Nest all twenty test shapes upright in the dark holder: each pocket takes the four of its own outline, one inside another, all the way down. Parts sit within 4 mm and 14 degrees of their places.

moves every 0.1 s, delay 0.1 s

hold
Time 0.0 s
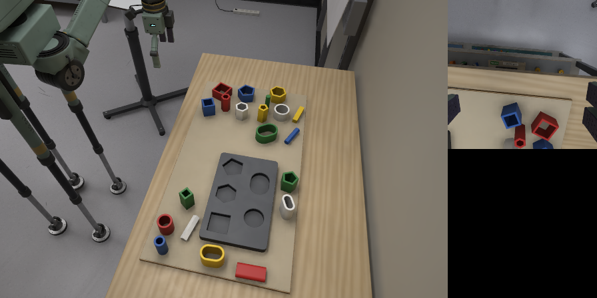C552 R453649461500600500512500599120e405620531

Re504504501
Re510511502
hold
hold
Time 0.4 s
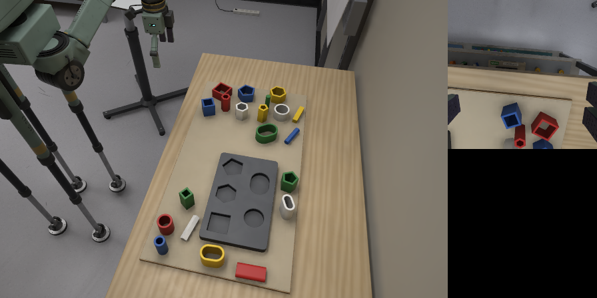C552 R453649461500600500512500599120e407622531

hold
hold
B505496499
B515489497
B527481495
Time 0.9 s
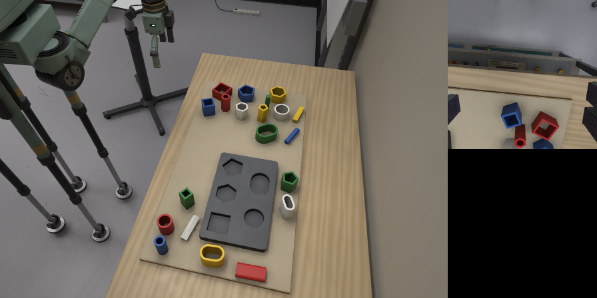C552 R453649461500600500512500599120e408623530

B537474492
B544469491
B548466490
B548465490
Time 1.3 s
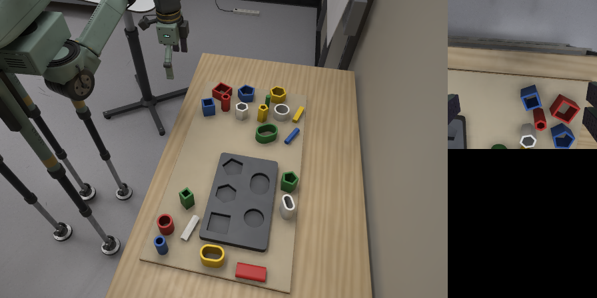C552 R467649446500600500514500599120e423623516

B547466490
B543470492
B534476493
B525482495
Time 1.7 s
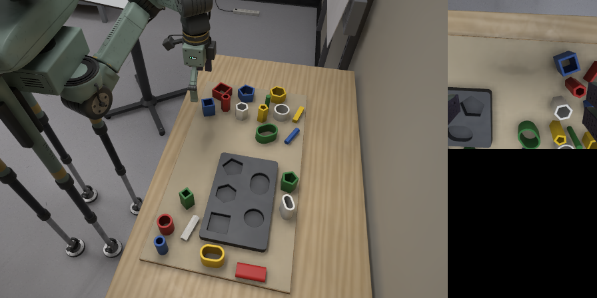C552 R485649423500600500517500599120e443623496

B513490497
hold
hold
hold
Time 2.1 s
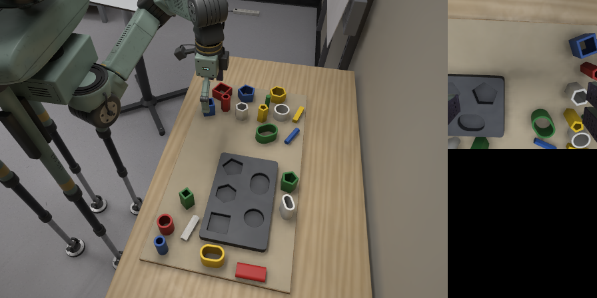C552 R491649416500600500518500598120e450623488

hold
hold
hold
R507500504500500500460
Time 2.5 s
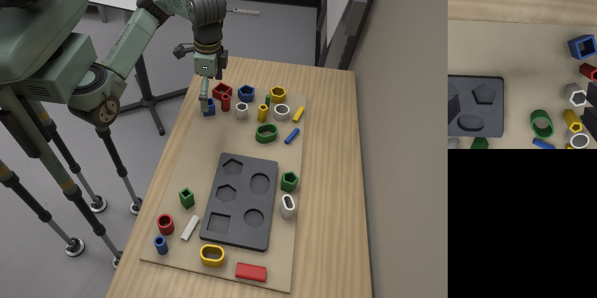C552 R490649416500600500518500598120e449623489

R517500508500499500460
R528501514500498500460
R536502518500496500460
R542504521500494500460
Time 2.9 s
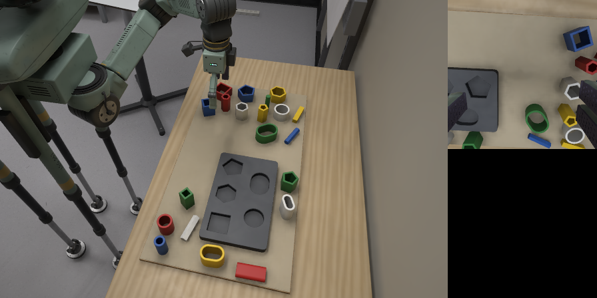C552 R497649420500600500516500599106e451624488

R544506523500493499500e510503494
R544508523500492499500e510502494
R544509523501492499500
R544513522501493499500
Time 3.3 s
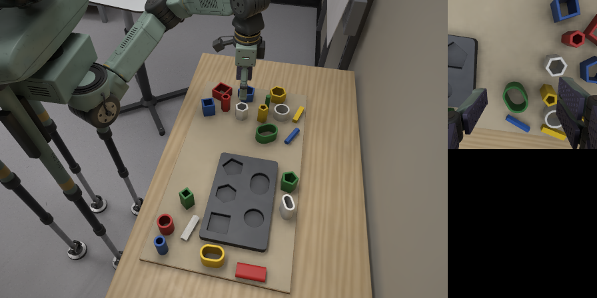C552 R516651429499600499506501600070e456626486

R543517522501492499500
R541521521500492499500
R539526520500492498500
R534532517501493498500
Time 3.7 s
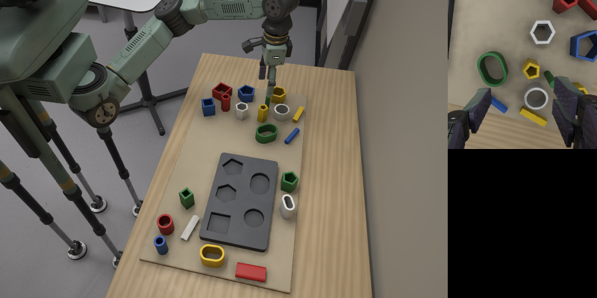C552 R535658438499600499494501600066e464631482

R529538514501493499500
R521541510500494499500
R514541507500495499500
R507532503501497499500
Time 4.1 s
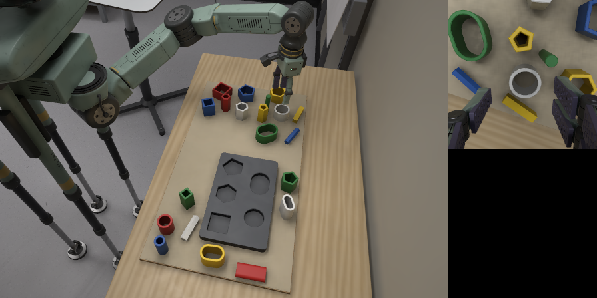C552 R548677445499600499483500599066e469641481

R502520501
R500510500500499499500
hold
hold
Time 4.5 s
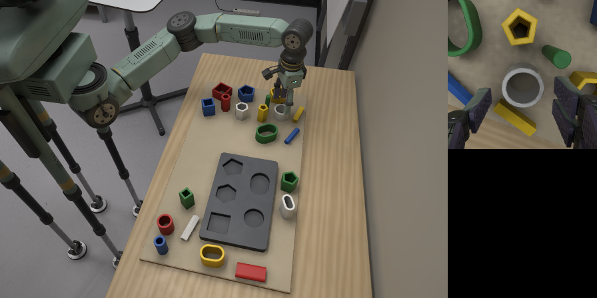C552 R549684445500600500481500598066e469643482

hold
R500508500
R500517501
R500519501
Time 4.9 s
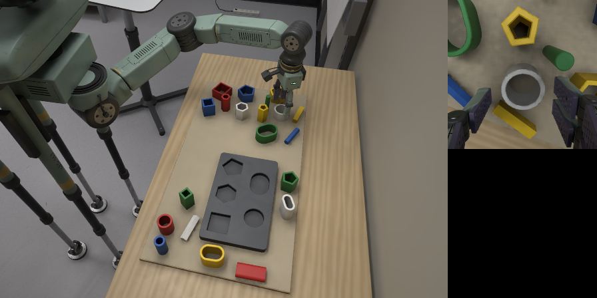C552 R549687445500600500481500598066e469644483

R500515500
R500508500
hold
hold
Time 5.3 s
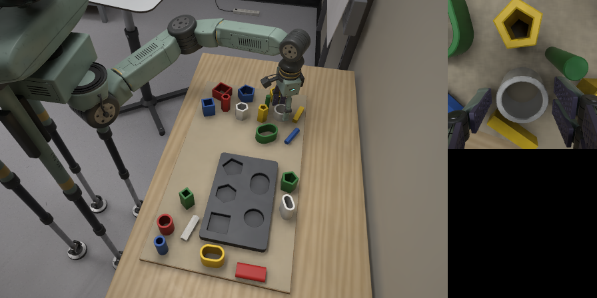C552 R549692446500600500481500598066e469647484

hold
R500500499500500500477
hold
R500500500
hold
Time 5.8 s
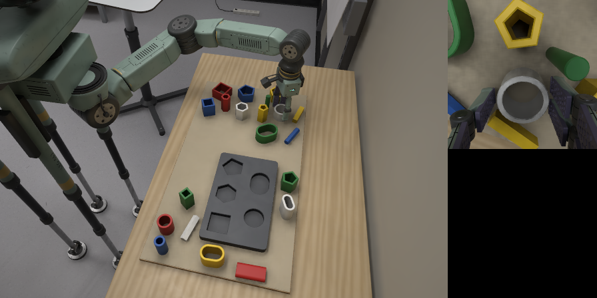C552 R549692445500600500481500598054e469647484

hold
hold
hold
R500500500500500500490
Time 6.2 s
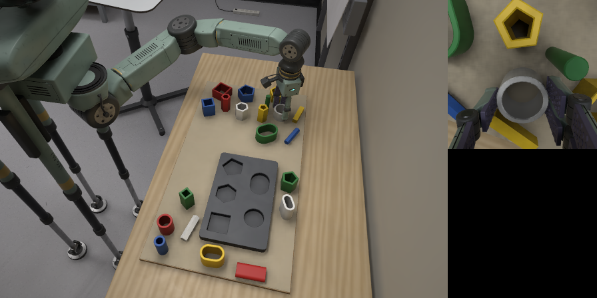C552 R549692445500600500481500598050e469647484

hold
hold
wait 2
R500491500
R500480499
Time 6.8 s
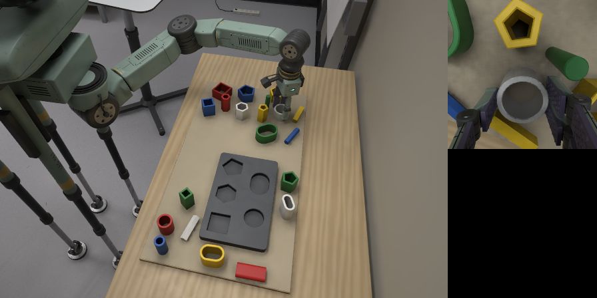C552 R549692445500600500481500598050e469647484

R499468497
R498462492
R494468478
R490477463
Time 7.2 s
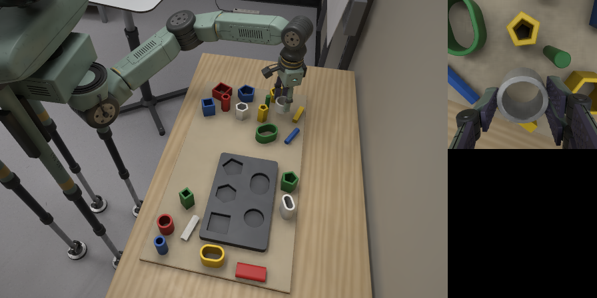C552 R549680444500600500481500598050e469641481

R487488454
R486496449
R486499448
R486500448
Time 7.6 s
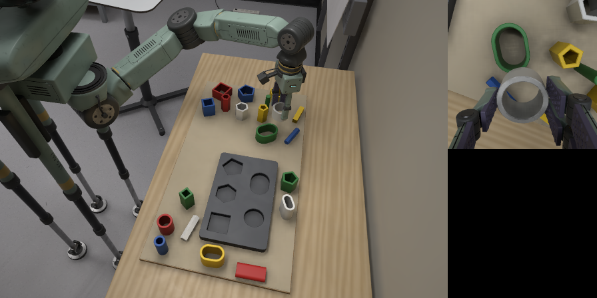C552 R543673425500600501481499598050e472637475

R486500449
R485500448
R485500448
R486500448e510493474
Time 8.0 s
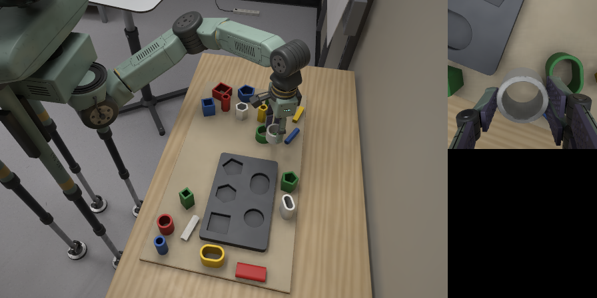C552 R536673402500600501481499598050e477635466

R486499449
R485499448
R486500449
R486500448
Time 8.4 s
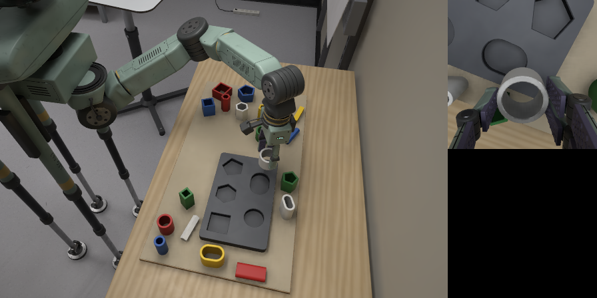C552 R529673377500600501481499598050e483632449

R486501448
R486504449
R488513456
R490522466
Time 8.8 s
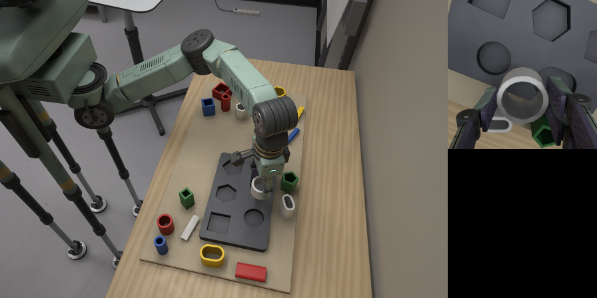C552 R523674357500600501481499598050e486632437

R495524481
R498520493
R500511499
hold
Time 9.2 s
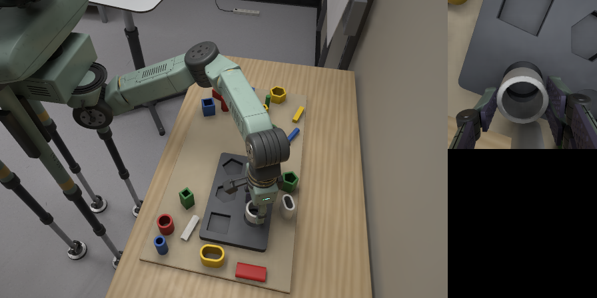C552 R520683347500600500481500598050e488636430

hold
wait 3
R500500501
hold
hold
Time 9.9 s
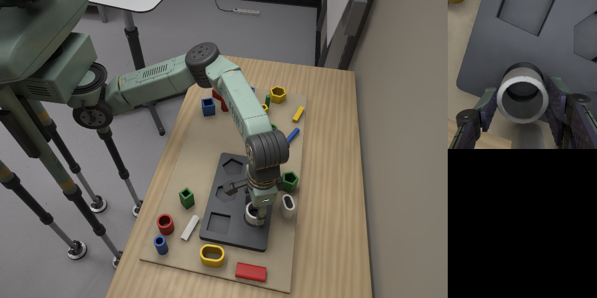C552 R520684347500600500481500598050e488636431

hold
R499501500
R499503500
R499505500
R498506500
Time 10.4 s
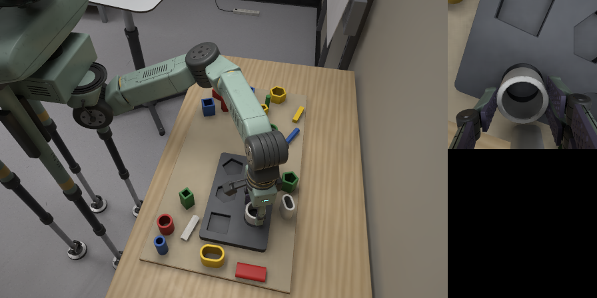C552 R520685348500600500481500598050e488637431

R499506500
R500505500
R500505500
R500505500
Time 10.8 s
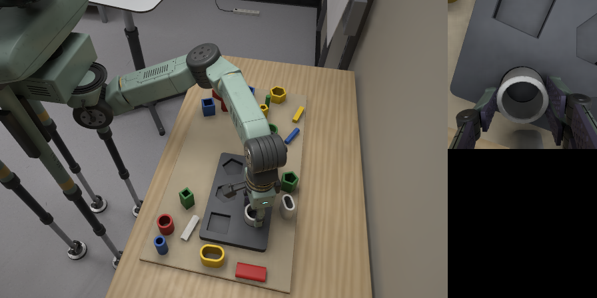C552 R520688348500600500481500598050e489638432

R500506500
R500505500
R500505500
R500504500
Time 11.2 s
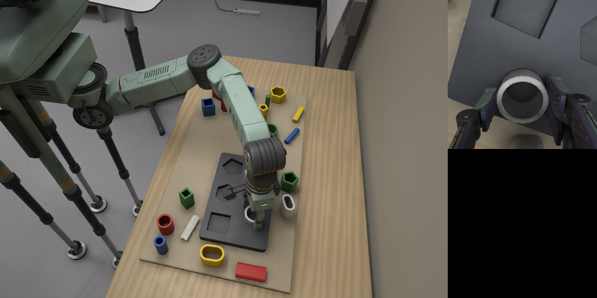C552 R520690348500600500481500598050e489639432

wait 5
R500501499
hold
hold
R500501500499500500513
hold
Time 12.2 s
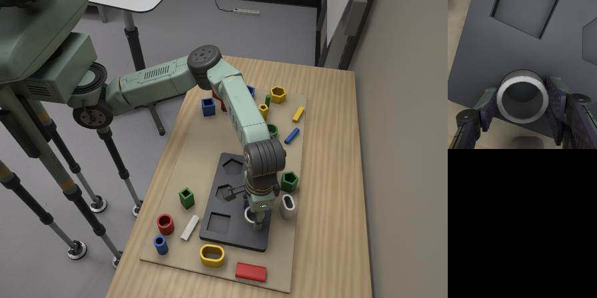C552 R520691347500600500481500598050e489639432

hold
hold
hold
hold
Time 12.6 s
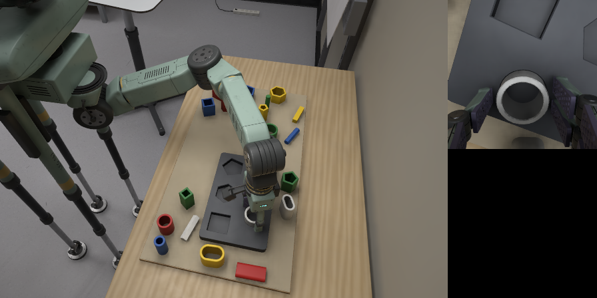C552 R520691347500600499481501598063e489640432

R500491500500500500506
R500482502
R499478510
R500478521
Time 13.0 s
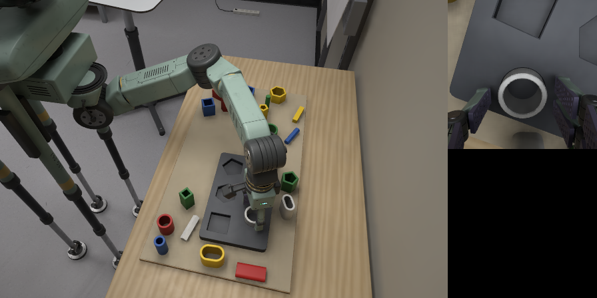C552 R520687348500600499481501598069e489638432

R500485536
R499492547501501500500
R499497552
R499500552500501500500e485499544
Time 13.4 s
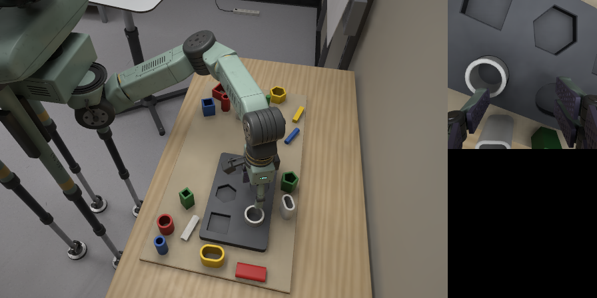C552 R520680362501600500481500598069e485635445

R500501553e482500544
R500501552501502501500
R499501553501502501500
R499500552
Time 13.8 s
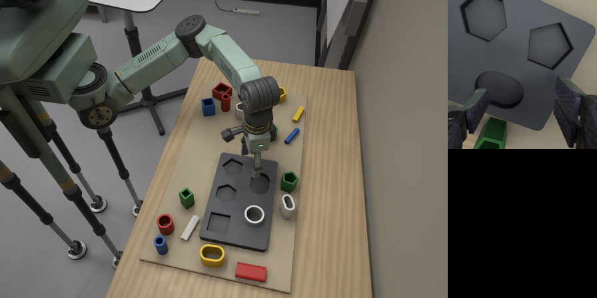C552 R520680385501600500483501599069e478635464

R500500553500501500500
R500501552501502500500
R499501553
R499500551500501501500
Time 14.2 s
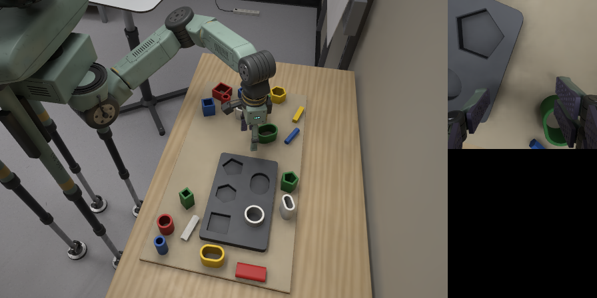C552 R520681408501600500485500599069e468638481

R499501551500501501500
R500501553501501501500
R500501551501502500500
R499501552e473501519
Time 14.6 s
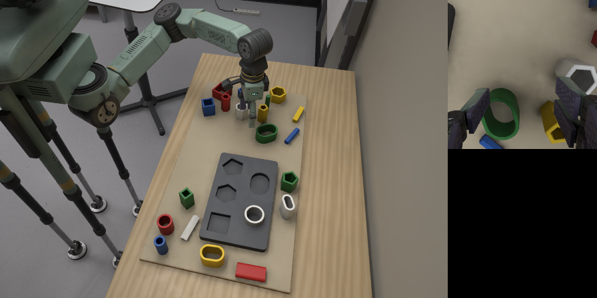C552 R520681431500600499487501599069e457642493

R499500552501501500500e470489515
R500500551e472491513
R500502550500501500500e477499512
R499505546e481505511
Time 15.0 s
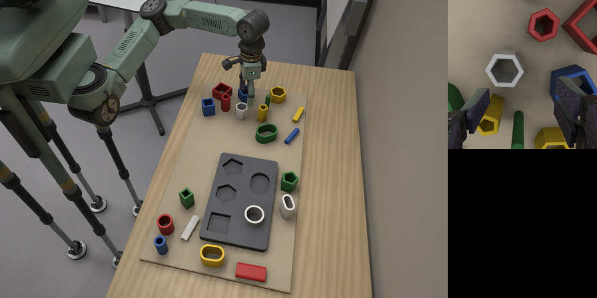C552 R520681454501600500489500599069e445640501

R499506531e489506507
R500507519501500500500
R501506509
hold
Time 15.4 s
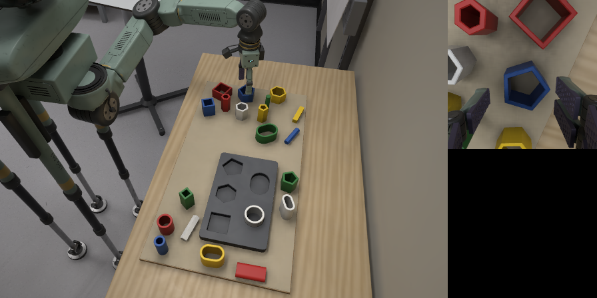C552 R520684469500600500490500599069e439643504

hold
hold
hold
R500509499
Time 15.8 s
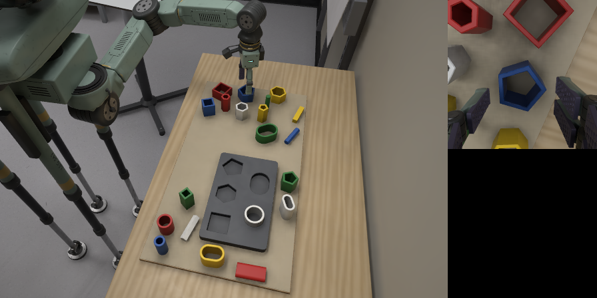C552 R520684470500600500490500599069e439643505

R501518499
R501519500
R500515500
R500508500
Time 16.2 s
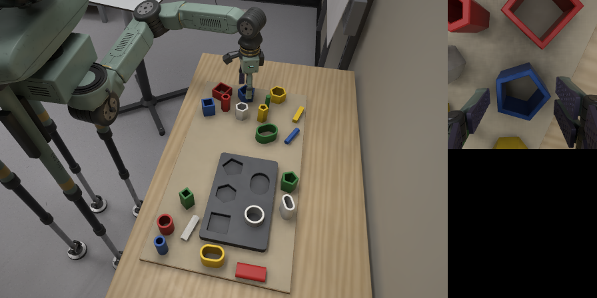C552 R520690469500600500490500600069e439646505

R500503500
hold
hold
R500500500500500500477
hold
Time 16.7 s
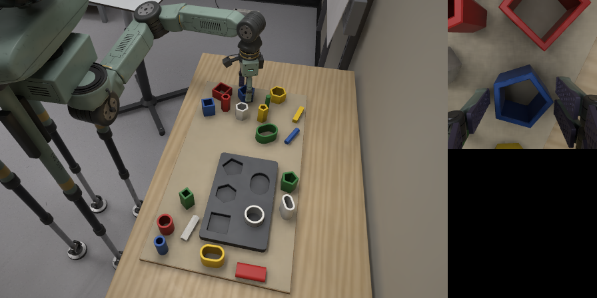C552 R520692469500600500490500599069e439647506

hold
hold
hold
hold
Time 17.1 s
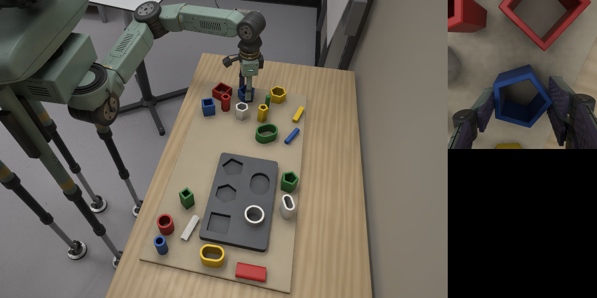C552 R520692469500600500490500599054e439647506

hold
R500500500500500500490
hold
hold
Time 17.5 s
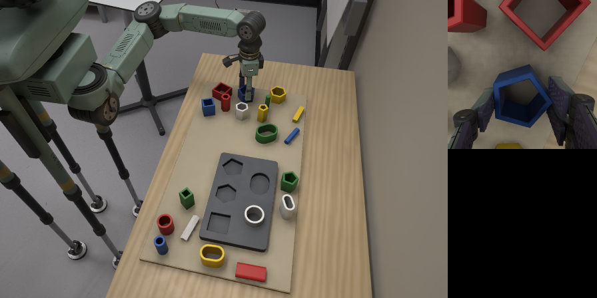C552 R520692469500600500490500599054e439647506

hold
hold
R500491500
R500481499
R499471496
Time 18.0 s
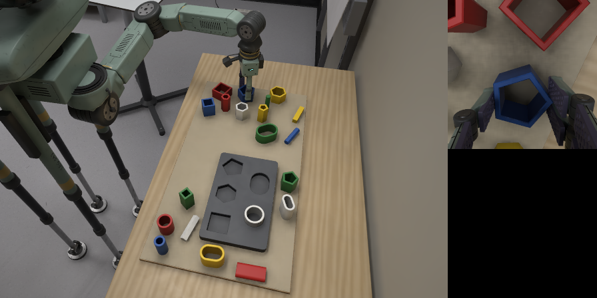C552 R520691469500600500490500599054e439647506

R499466490
R497470475
R494479460
R492490451
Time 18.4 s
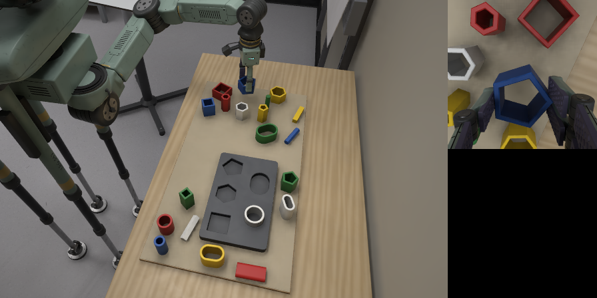C552 R519678464501600500490500599054e441640502

R492497448
R492500448
R492500448e519489484
R492500446e520489482
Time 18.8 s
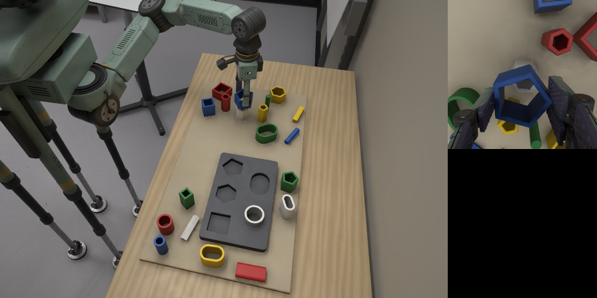C552 R516675442501600501490499599054e448636497

R492500447e521490480
R492500448
R492500446
R492501448e528500474
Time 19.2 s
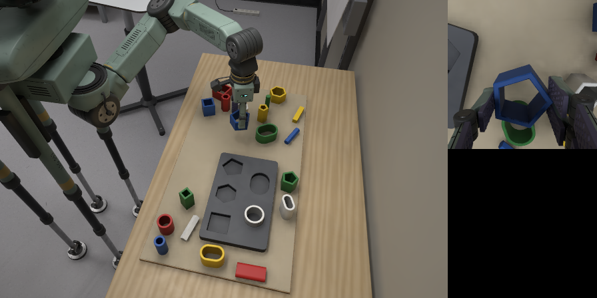C552 R512675418500600501490499599054e457631488

R492503449e531508473
R493510452
R495517462
R496519477
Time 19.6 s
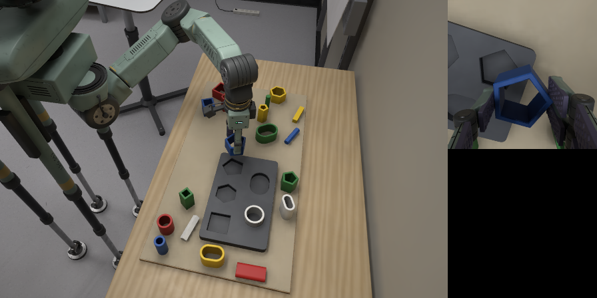C552 R508677396500600501490499599054e469632476

R498518491
R500511497
R500504500
hold
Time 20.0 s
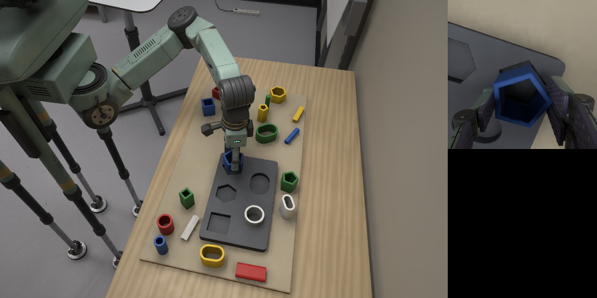C552 R507685389500600500490500599054e473634472

hold
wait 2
R500501500
R500503499
R500505499
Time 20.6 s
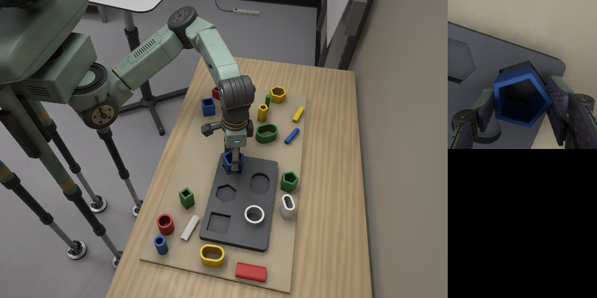C552 R507685389500600500490500599054e473634472

R500506500
R500506500
R500505500
R500505500
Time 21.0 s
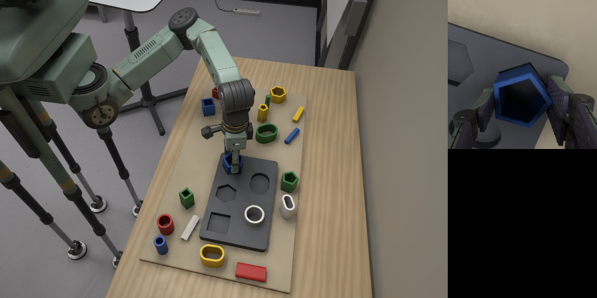C552 R507687389500600500490500599054e473635472

R500506500
R500506500
R500506500
R500504500
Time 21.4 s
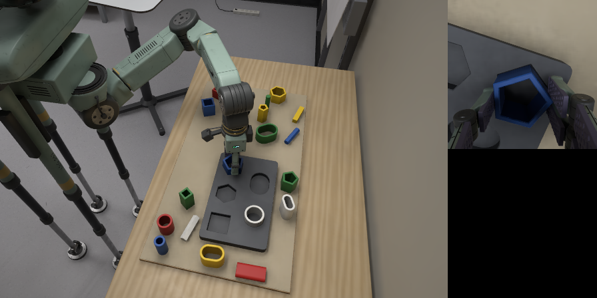C552 R507690389500600500490500599054e473636473

hold
hold
R500500500500500500513
hold
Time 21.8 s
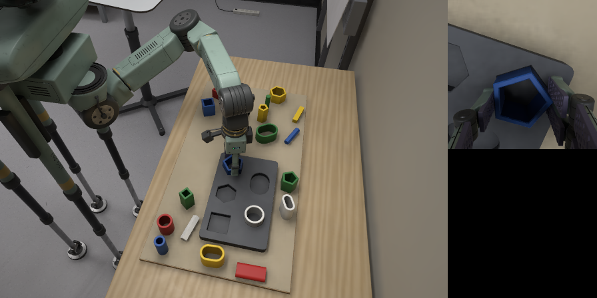C552 R507691389500600500490500599054e474637473

hold
hold
hold
hold
